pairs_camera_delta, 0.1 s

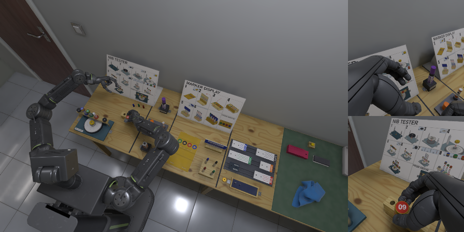R -310 7 1352, -64 28 72, 10 -89 44, 19, tips 13 20 105, 20 51 105, 6 51 106, -8 35 50, -18 34 45. L -375 -171 1234, 53 67 52, -58 73 -36, 41, tips 13 -13 105, 20 -66 106, 5 -66 105, -9 -34 55, -18 -32 50. Base. Camera 1382, 0 -44 -90

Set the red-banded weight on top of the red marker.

R: position x=+1 y=+0 z=+0 rotation rx=+0.0 ry=-0.1 rz=+0.0 grip=-16 thumb thumb_x=+0 thumb_y=+7 thumb_z=-1 index index_x=+0 index_y=-2 index_z=+0 middle middle_x=+0 middle_y=-5 middle_z=-2 ring ring_x=+0 ring_y=+0 ring_z=+0 little little_x=+1 little_y=+0 little_z=+0 | L: position x=+1 y=+0 z=+0 rotation rx=+0.1 ry=-0.1 rz=+0.1 thumb thumb_x=+0 thumb_y=+1 thumb_z=+0 index index_x=+0 index_y=+0 index_z=+0 middle middle_x=+0 middle_y=+0 middle_z=+0 ring ring_x=+0 ring_y=+0 ring_z=+0 little little_x=+0 little_y=+0 little_z=+0 | base forward=-11 left=+38 turn_left=+0.0
